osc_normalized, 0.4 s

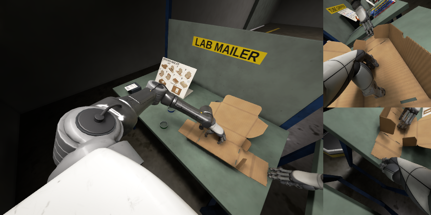R 629 -386 891, -2 -41 -91, 10 90 -42, 34, tips 30 105 101, 28 152 109, 4 158 119, -19 157 105. L 627 48 868, 1 0 -100, -25 97 0, 72, tips 11 -7 134, 25 -94 135, 5 -96 135, -12 -97 131. Base. Camera 109 52 1567, 51 48 -71, 69 -73 0

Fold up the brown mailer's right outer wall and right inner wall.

[-0.005, -0.001, -0.011, 0.173, -0.010, 0.003, 0.24, 0.000, 0.000, 0.000, 0.000, 0.000, 0.000, 0.006, 0.026, -0.037, 0.000, 0.000, 0.000, 0.000, 0.000, 0.000, 0.000, 0.000, 0.000, -0.38, 0.000, 0.000, 0.000, 0.000, 0.000, 0.000, 0.000, 0.000, 0.000, 0.000, 0.000, 0.000, 0.000, 0.000, 0.000]
